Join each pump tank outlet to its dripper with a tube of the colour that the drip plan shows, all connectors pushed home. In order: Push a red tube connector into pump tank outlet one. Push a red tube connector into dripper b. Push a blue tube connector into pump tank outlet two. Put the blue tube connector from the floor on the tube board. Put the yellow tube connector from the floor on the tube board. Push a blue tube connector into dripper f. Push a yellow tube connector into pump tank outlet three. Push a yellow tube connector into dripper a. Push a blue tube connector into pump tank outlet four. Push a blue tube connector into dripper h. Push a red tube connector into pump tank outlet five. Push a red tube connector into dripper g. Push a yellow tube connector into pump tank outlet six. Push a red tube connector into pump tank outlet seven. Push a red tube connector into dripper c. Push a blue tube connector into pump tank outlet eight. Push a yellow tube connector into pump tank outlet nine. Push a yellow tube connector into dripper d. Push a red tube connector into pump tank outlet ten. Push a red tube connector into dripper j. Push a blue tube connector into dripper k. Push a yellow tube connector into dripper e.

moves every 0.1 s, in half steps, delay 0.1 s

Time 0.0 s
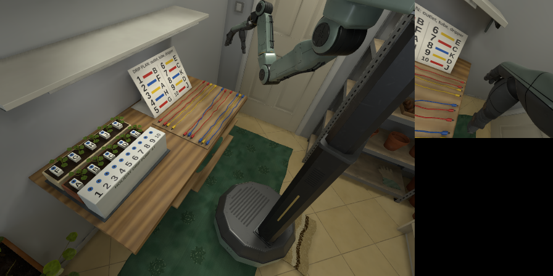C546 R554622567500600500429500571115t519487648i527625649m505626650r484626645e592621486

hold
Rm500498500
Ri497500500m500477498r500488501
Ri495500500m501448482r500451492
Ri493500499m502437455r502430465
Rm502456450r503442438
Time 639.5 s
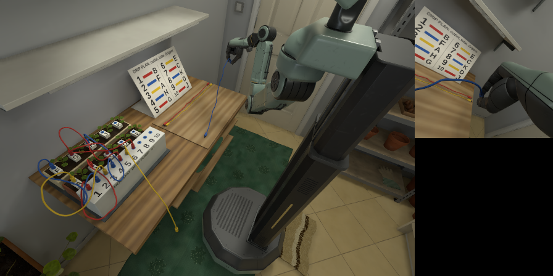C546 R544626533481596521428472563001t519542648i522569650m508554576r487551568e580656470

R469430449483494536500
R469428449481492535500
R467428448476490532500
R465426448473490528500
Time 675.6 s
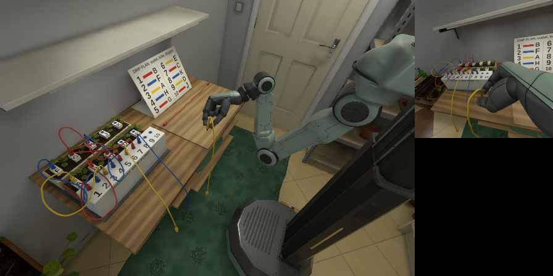C546 R511637400461573443419502558000t520543649i521570650m508554576r486552567e588676397

R454516493523526491500
R443512493520524490500
R429512492518520486500
R413518494512512487500
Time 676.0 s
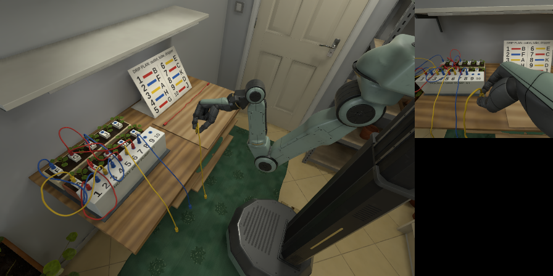C546 R499641399459583463430498572000t520543649i521570650m508554576r486552567e579674389

R401520494504504491500
R400522498499502496500
R402524502
R412530510
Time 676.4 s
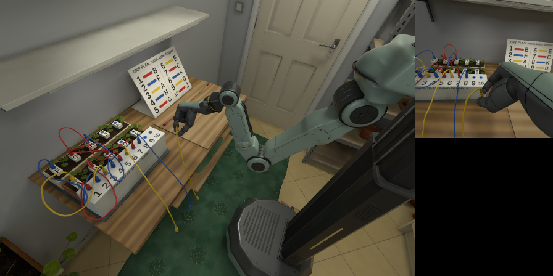C546 R478647399465587466433501574000t520543649i521570650m508554576r486552567e569669387

R426534519
R454522516
R483506508
Rt502512496i502488496
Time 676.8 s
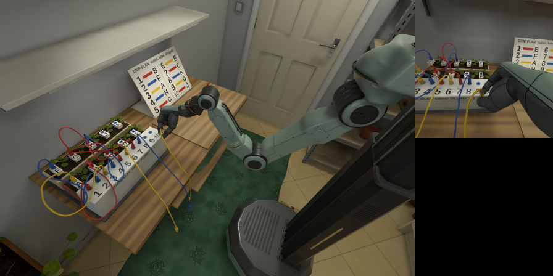C546 R465653401464587466433501574000t520543649i521570650m508554576r486552567e567667388

Rt501507498i501492498
Rt501505498i501494498
Rm500500501r500499501
hold
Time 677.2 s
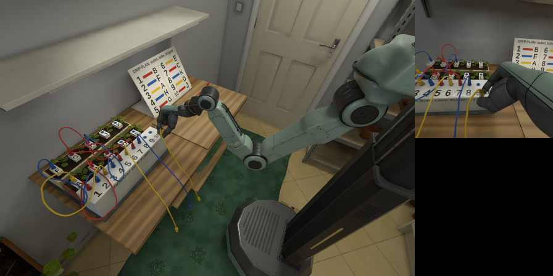C546 R465653401463587467433500574001t520542649i521570650m508554576r486552567e567667388

hold
hold
hold
hold
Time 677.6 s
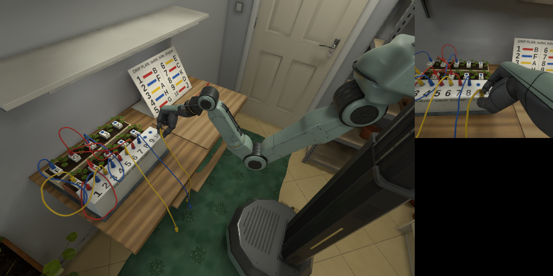C546 R465653401463587467433500574001t520541648i522570650m508554577r486551568e567667388

hold
hold
hold
hold
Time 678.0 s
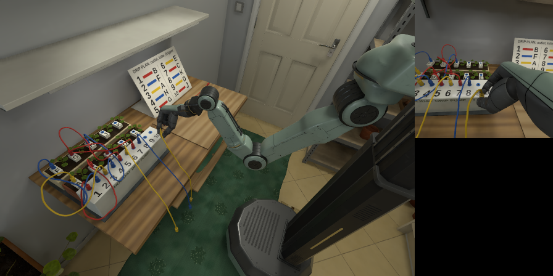C546 R465653401463587467433500574001t520541648i522570650m508554577r486551568e567667388

hold
hold
hold
hold
